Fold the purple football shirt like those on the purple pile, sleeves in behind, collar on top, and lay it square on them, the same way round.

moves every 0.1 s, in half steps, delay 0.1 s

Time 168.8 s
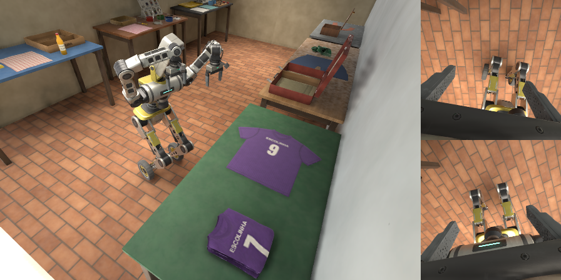C542 R458669552500600500431500428110e394633524 L514678586500600500431500428110e512644655

hold
R503486482495504496500
R507466454486510488500
R510452438479512484500
R510450434478512483500
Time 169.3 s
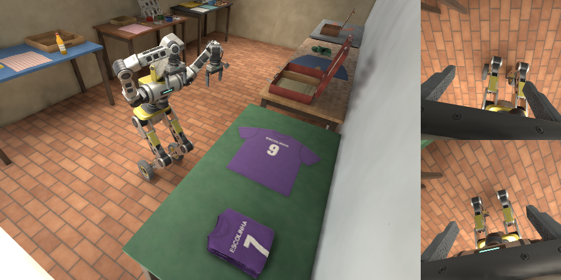C542 R459664546506600493427499431110e393633524 L514678586500600500431500428110e512644655

R511450433478514483500e482492513
R511448433478514483500
R511448436478512483500
R511448433478514483500
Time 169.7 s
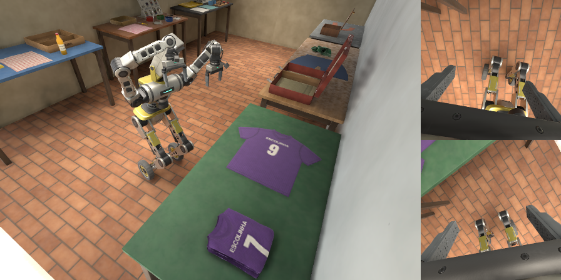C542 R461653531517596476421499439110e390632526 L514678586500600500431500428110e512644655

R511448433478514483500
R511448436478512483500
R506462452483510487500
R503484477
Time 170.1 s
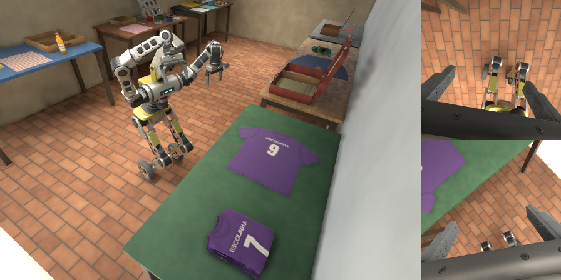C542 R463642517525588460415500447110e389631527 L514678586500600500431500428110e512644655

hold
R501500502
hold
B503500506
B509500520
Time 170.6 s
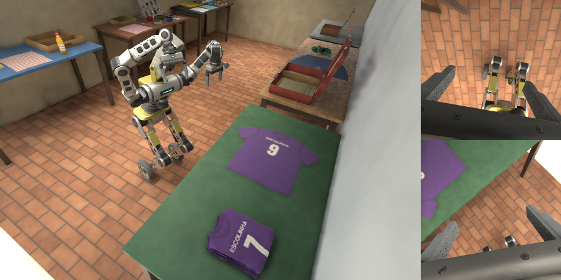C542 R464641515526587458414500448110e389631528 L514678586500600500431500428110e512644655

B517501538
L503502501 B524501552
B526501557
B524501553
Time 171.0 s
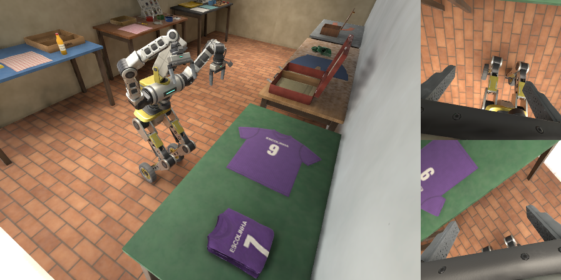C542 R478641517530587460420500440110e403631521 L521678592500600500439500421110e511644660

B519501541
B511500523
B505500506
R496498500499500498500 L497498499 B510500498
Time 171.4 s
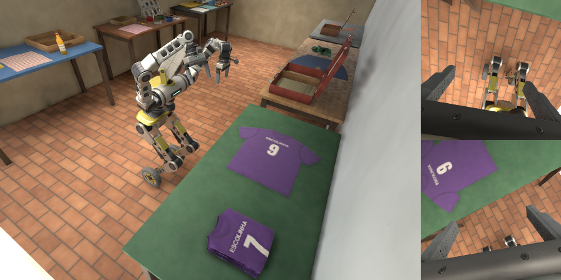C542 R496641519534587464428500430110e420631515 L529678600500600500449500414110e510644667

B522500498
R505504497 B535500500
B546500500
B554500500
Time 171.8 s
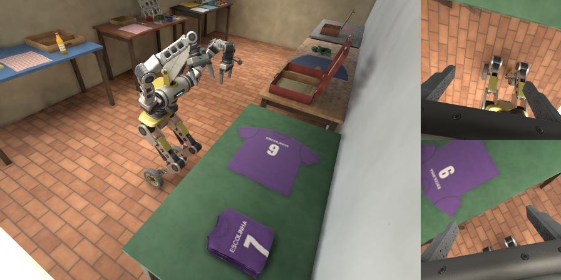C542 R502641515535586464428500430110e427631510 L536678595500600500449500414110e518644662

B559500500
B562500500
B564500500
B562500499
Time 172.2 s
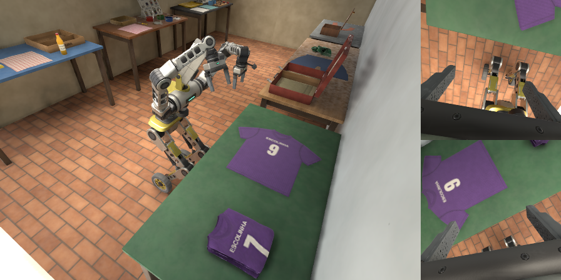C542 R524641502535586464428500430110e449631497 L558678582500600500449500414110e540644649

B558500499
B551500500
B543500500
B533500500
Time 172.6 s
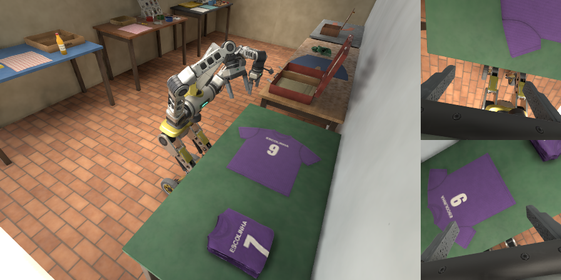C542 R547641488535587464428500431110e471631484 L581678568500600500449500414110e562644635

R498498501 B522500500
B509500500
hold
hold
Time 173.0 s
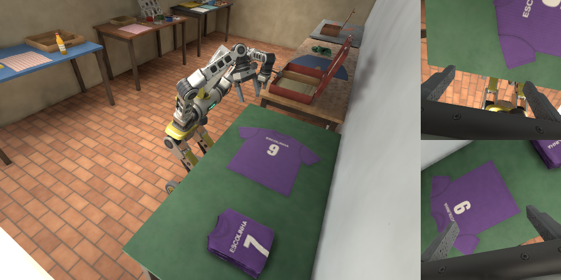C542 R556641483535587464428500431110e480631478 L590678563500600500449500414110e571644630

hold
hold
hold
hold
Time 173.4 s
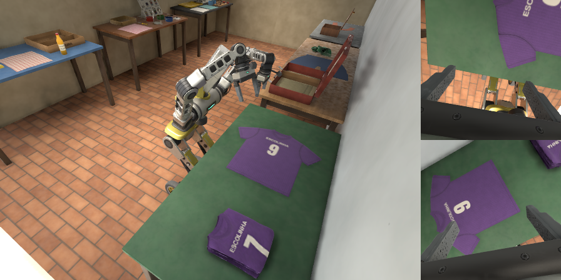C542 R555641483535586464428500431110e480631478 L589678563500600500449500414110e571644630

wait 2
Re497492495 Le502494503
R500502500 L500502500
Re495486491 Le503488505
Re494482490 Le504486507
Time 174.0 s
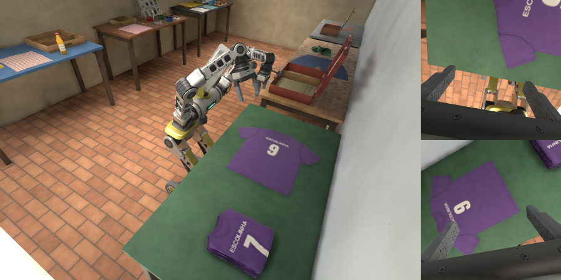C542 R555641483535586464428500431110e479630478 L589678563500600500449500414110e571643630

Re493480488 Le506482506
Re493480488 Le506482506
Re493478488 Le506480506
Re494474485 Le507478508
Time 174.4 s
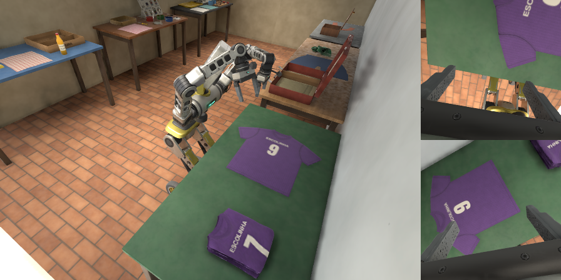C542 R555641483535586464428500430110e478626475 L589678563500600500449500414110e572640632

Re494472485 Le507476508
Re494470485 Le509474507
Re494470485 L500502500e509474507
Re495468487 Le509472507
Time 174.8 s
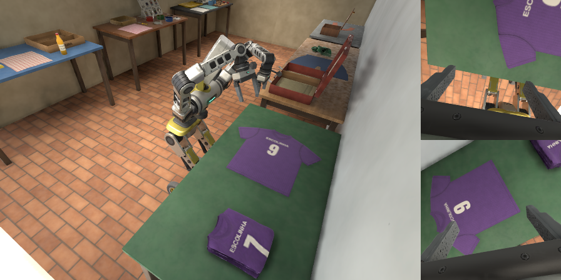C542 R555641483535586464428500431110e476620472 L589678563500600500449500414110e574634633

Re495468487 Le508472505
Re496468486 Le508472505
Re497468488 Le509472504
Re497468488 Le508470502
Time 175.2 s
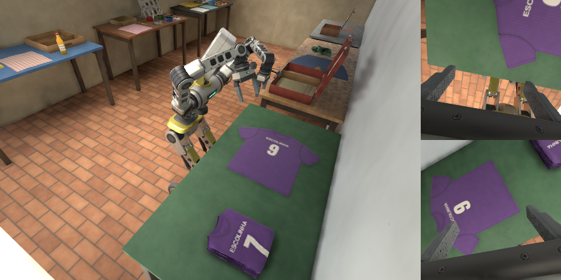C542 R555641483535586464428500431110e475613469 L589678563500600500449500414110e576628634

Re498468489 Le508470502
Re498468489 Le508472502
Re501468490 Le510472501
Re501466490 Le509470499
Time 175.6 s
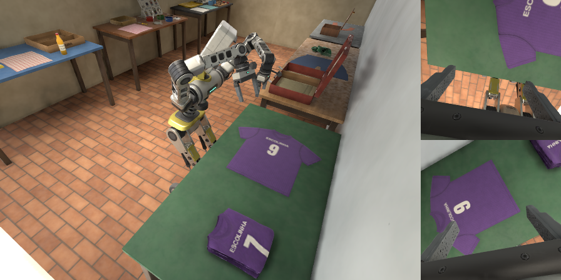C542 R555641483535586464428500430110e475605467 L589678563500600500449500414110e578622635

Re501466490 Le509470499
Re502466492 Le509470499
Re502466492 Le509470499
Re505466492 Le510470497
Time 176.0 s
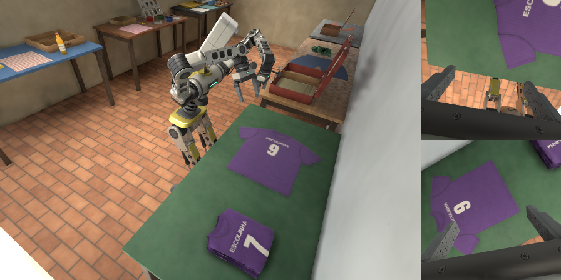C542 R555641483535586464428500431110e475598465 L589678563500600500449500414110e580615634

Re505466492 Le510470497
Re505466492 L500498500e510470497
R500500500e506466494 Le511470496
Re508464493 Le510470494
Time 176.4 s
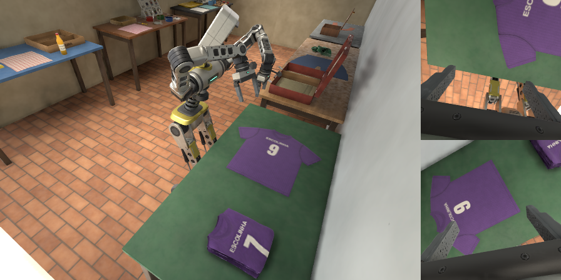C542 R555641483535587464428500431110e476590463 L589678563500600500449500414110e582608634

Re509468495 Le510472494
Re507474496 Le509476495
R500500500e505478497 Le507482496
Re503482498 L500498500e505484497
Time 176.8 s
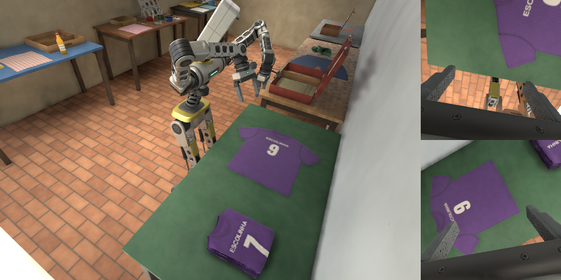C542 R555641483535587464428500431110e478583462 L589678563500600500449500414110e584602632

R500498500e503486498 Le503488498
Re503488498
R500498500
hold
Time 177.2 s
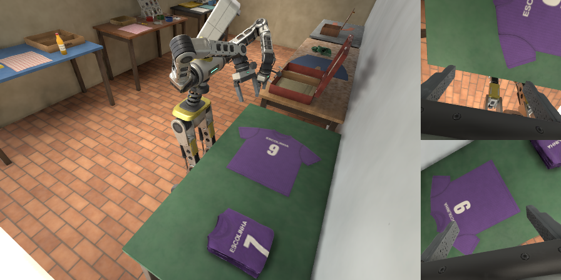C542 R555641483535587464428500431110e479580461 L589678563500600500449500414110e585599631

hold
hold
hold
L500498500 B508500500
B522500500
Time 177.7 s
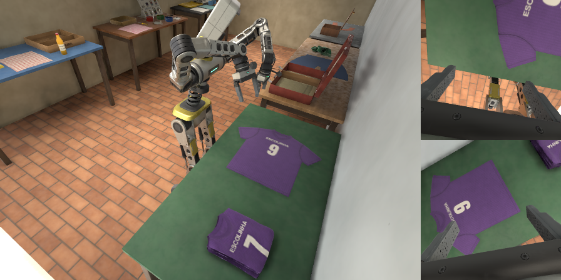C542 R555641483535587464428500431110e479580461 L589678563500600500449500414110e585599631

B535500500
B537500500
B529500500
B513500500
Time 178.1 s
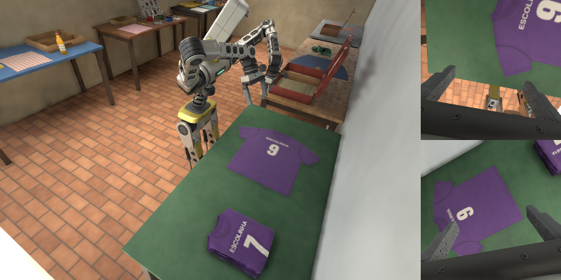C542 R567641476535587464428500431110e489580455 L600678556500600500449500414110e596599625

hold
hold
hold
hold
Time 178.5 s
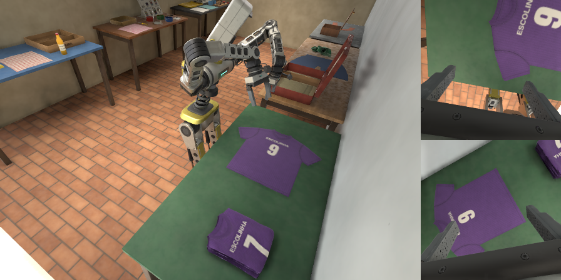C542 R569640475535586464428500431110e492580453 L602678555500600500449500414110e599599623

hold
hold
hold
L503500501
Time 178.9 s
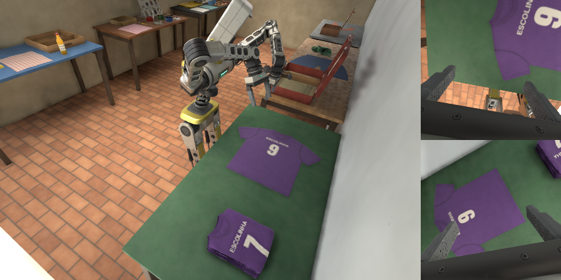C542 R569641475535587464428500431110e492580453 L603678555500600500449500414110e599599623

L505502501498496501500
L510502506497492502500
L516502507495490503500
L522504510490488503500e493508523
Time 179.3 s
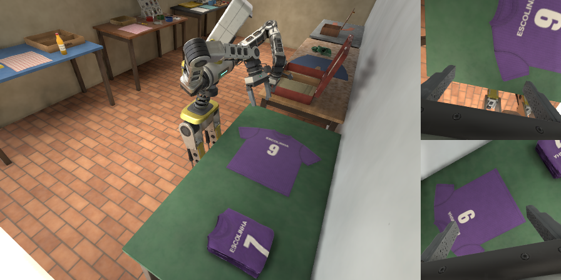C542 R569641475535587464428500431110e492580453 L604678556499600498451498413110e599600625

L528506511489484504500e490510529
L533508516487480505500e490518534
L537512520485476506500e489524539
L540514525484474507500e486528543
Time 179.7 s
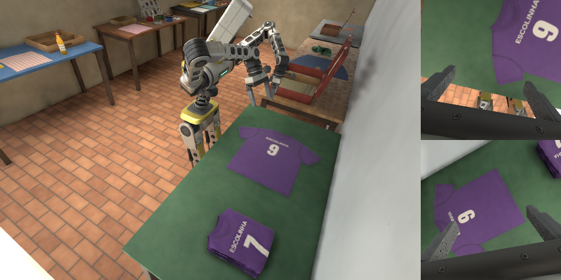C542 R569641475535587464428500430110e492580453 L610679558496599490462489408110e597603631

L541520527481472507500e485536546
L543526530481470507500e483542550
L545532536479470508500e480548549
L544538539477468509500e478554548
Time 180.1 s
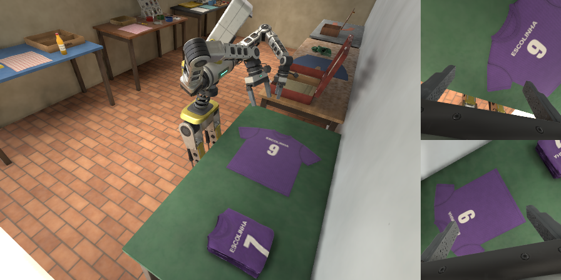C542 R569641475535587464428500430110e492580453 L619684564494597475484474405110e594611641

L542544540476468510500e475560548
L541550541476470507500e473568544
L540554539477474504500e473574537
L540556537477482500500e473580530
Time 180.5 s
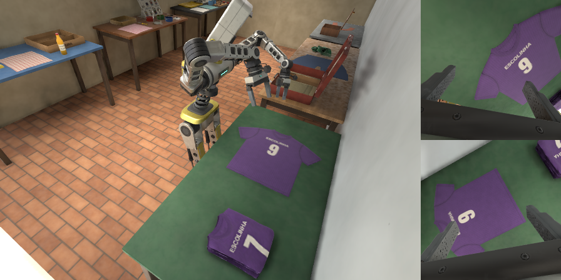C542 R569641475535587464428500430110e492580453 L628693573496590456508457410110e588624652

L543554530477492493500
L545546520480504482500e478588513
L545536506485516474500e484598500
L546522491486526469500e496588486
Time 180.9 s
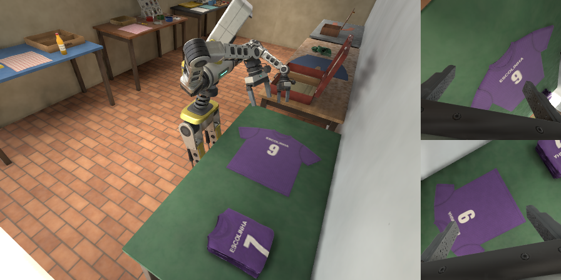C542 R569641475535587464428500430110e492580453 L638705580504581441511441420110e582643657

L545514478488534465500e506574475
L542512466491538461500e515570466
L541506452493540460500e523564456
L537502441494542459500e528560446
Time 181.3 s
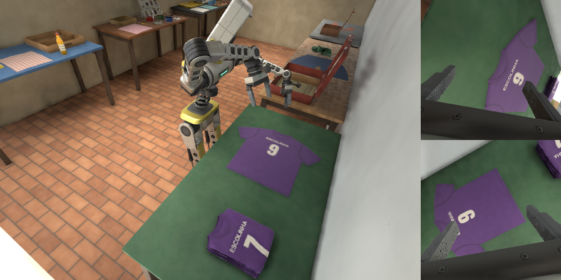C542 R569641475535587464428500431110e492580453 L648709575508573432476436427110e583661652

L533496427493546457500e535552437
L530492413493550457500e540540427
L523488402495552456500e545530420
L514482394498552457500e546518417
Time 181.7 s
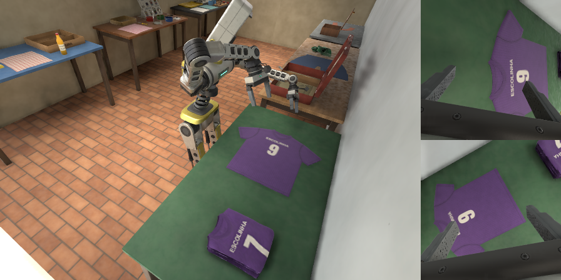C542 R569640475535586464428500431110e492580453 L655709559505567426434446447110e591672638

L502484390500554461500e547508414
L490488390504556463500e545496411
L479500394511554468500e543484412
L468514407519550473500e538476419
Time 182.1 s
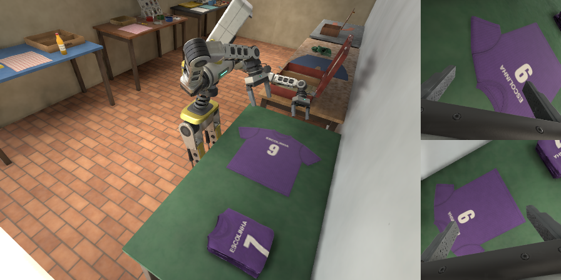C542 R569641475535587464428500431110e492580453 L656706535494567426406471482110e601675618

L463526429523546480500e531470430
L464530451526538485500e523470440
L470532469529532485500e519470449
L479532480527528486500e516470456
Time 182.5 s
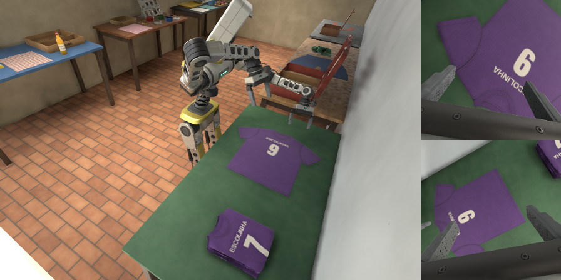C542 R569640475535586464428500431110e492580453 L648710519482580443402488513110e608668602

L487526489527526486500e512470458
L492520495527524486500e510468459
L498516501526522485500e509470464
L504512507524520486500e507472468
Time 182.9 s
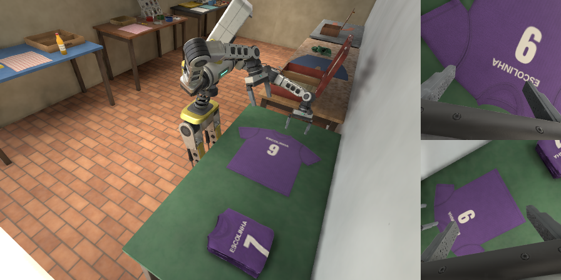C542 R569641475535587464428500431110e492580453 L645716515482592465405493531110e611662592

L510506508523516484500e506472471
L512502509521514485500e504474475
L514500512519512489500e503474477
L514498512517512490500e502476480
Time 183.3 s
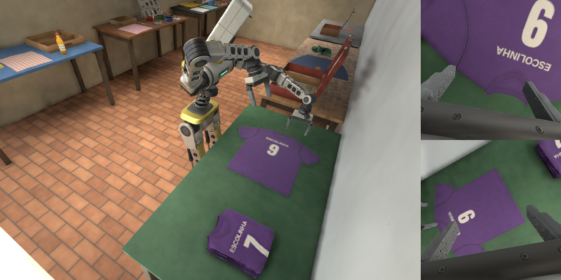C542 R569641475535587464428500431110e492580453 L646718517490598484410498543110e613656586

L515496510514510489500e501480483
L512496509513508490500e501484486
L512494509511506491500e499488491
L510496508508504493500e502490492
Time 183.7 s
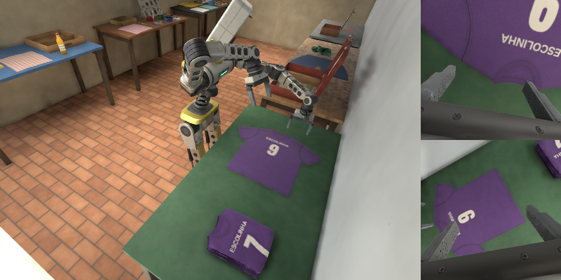C542 R569640475535587464428500431110e492580453 L650717520497600496413499549110e613651582

L507496503505502497500
L503498501
hold
hold
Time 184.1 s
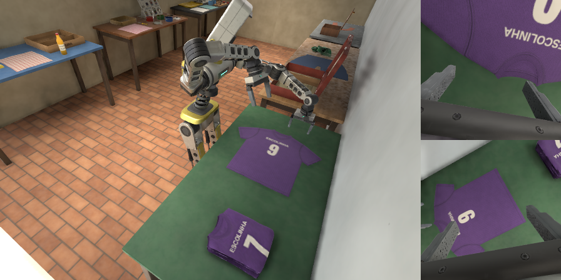C542 R569641475535587464428500431110e492580453 L651717521500600500414500551110e613650581

hold
R500504504503500501500
R503508512509500499500
R504514523516500500500e504504495
R507518535524498502500e505504497
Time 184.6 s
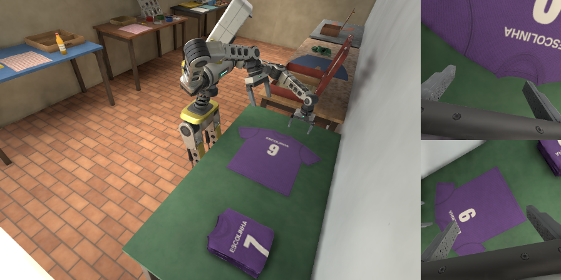C542 R569641476535588466428502431110e493580453 L651717521500600500414500551110e613650581

R509520546531498500500e508508493
R512522556539500500500e510510489
R514520566547504500500e512512488
R516514574553506499500e512516486
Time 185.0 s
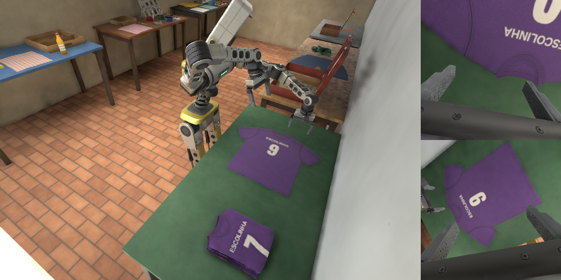C542 R571646486535593488428518432110e494582451 L651717521500600500414500551110e613650581

R521506583559508497500e513518483
R525492585566512498500e514520485
R534480585571516498500e515522482
R543466577574522495500e517526481
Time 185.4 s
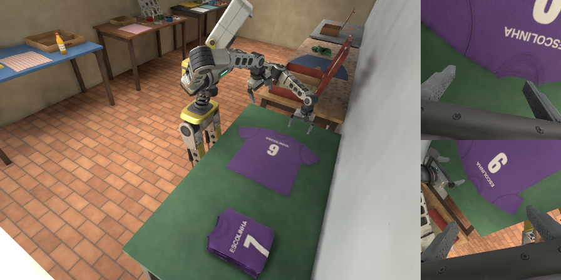C542 R576647504536589526425545452110e497585449 L651717521500600500414500551110e613650581

R553452566577530496500e516528479
R565440547581538499500e517530478
R576432522583546499500e517532478
R586432493582552500500e516534479
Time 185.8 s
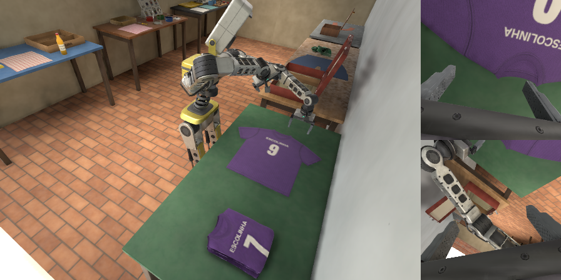C542 R587637518548562562420561501110e501591445 L651717521500600500414500551110e613650581

R595440460579560504500e516536479
R597456428577566508500
R593478398573572510500e514538480
R587508372569578515500e513536483
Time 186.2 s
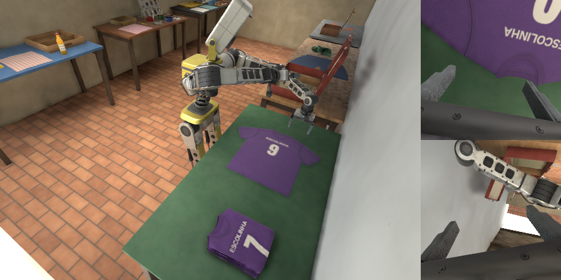C542 R607625510576525560435537567110e505598440 L651717521500600500414500551110e613650581

R573538349564584522500e513540483
R555566335561586529500e516544484
R539590323559590532500e520546486
R526606317560592534500e529552490
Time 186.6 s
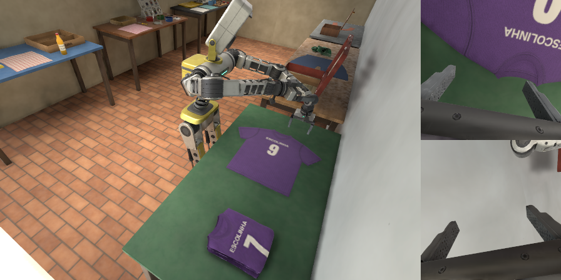C542 R624632479597520514488487598110e508607437 L651717521500600500414500551110e613650581

R515614326560590534500e535558493
R501614348556584532500e538558498
R483616377555578530500e536558502
R468618403553572531500e534554506
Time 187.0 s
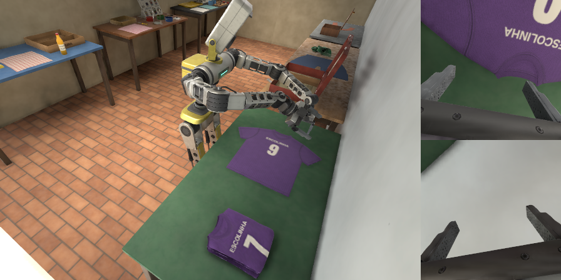C542 R627656441581549467556453568110e515619435 L651717521500600500414500551110e613650581

R454620427552564532500e529554506
R445620451550558533500e525556506
R440614473547554532500e523556507
R438604490544548532500e514550508
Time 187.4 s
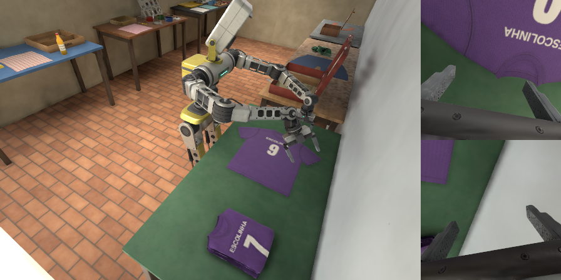C542 R617683424545580461589455511110e521631436 L651717521500600500414500551110e613650581

R441594503541542529500
R448580510536536525500
R457566514533530520500
R463556515528526516500
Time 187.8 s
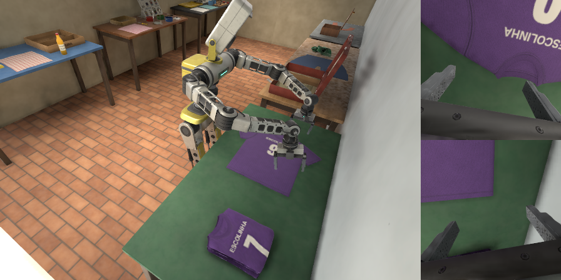C542 R605704424515597479593479469110e525641438 L651717521500600500414500551110e613650581

R470546513522520513500
R477536512518516510500
R485526509514512508500
R490516506508506505500
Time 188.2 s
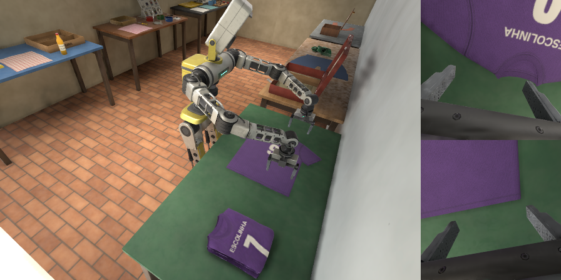C542 R598714427503600496588496452110e526647439 L651717521500600500414500551110e613650581

R495510503504502502500
hold
R500500500
hold
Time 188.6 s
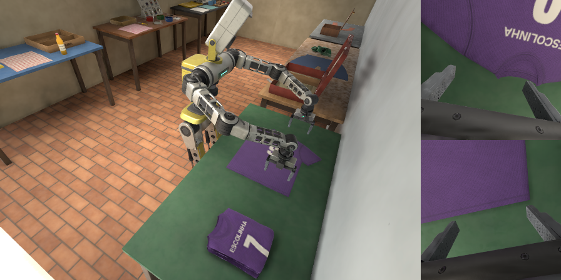C542 R596717428500600500586500449110e526649440 L651717521500600500414500551110e613650581

hold
R501518497500500500460 L503520501500500500460
R502538496500500500460 L505540501500500500460
R504548495500502500460 L505548501500500500460
R504546495498500501475 L506546499499500498475
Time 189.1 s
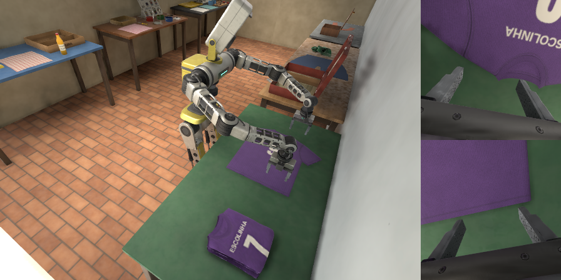C542 R596721428500600500586500449072e527651441 L652721521500600500414500551072e612652579

R502546496 L506546499
R502546496499500498500 L506546499
R503546493 L504546500
R503542493 L505542501
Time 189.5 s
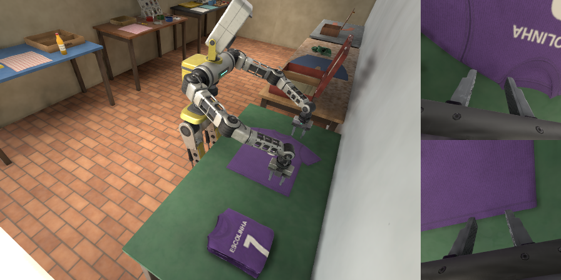C542 R597731427500600500586500449047e530656445 L653731521500600500414500551047e610657576

R502526499 L504526500
hold
hold
hold
